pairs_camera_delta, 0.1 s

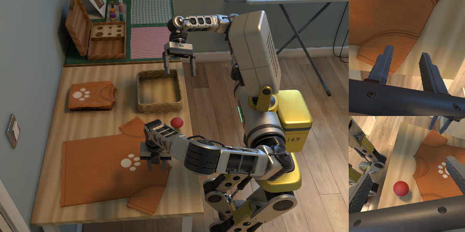R 25 -174 1517, 8 99 -15, -86 -1 -50, 110. L -66 193 1411, 0 70 72, 100 1 -2, 40. Base. Camera 1271, 0 -69 -72

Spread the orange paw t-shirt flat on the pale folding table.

R: position x=+2 y=+43 z=+1 rotation rx=-2.5 ry=+8.1 rz=-6.0 | L: position x=+0 y=+0 z=+0 | base forward=+0 left=+0 turn_left=+0.0
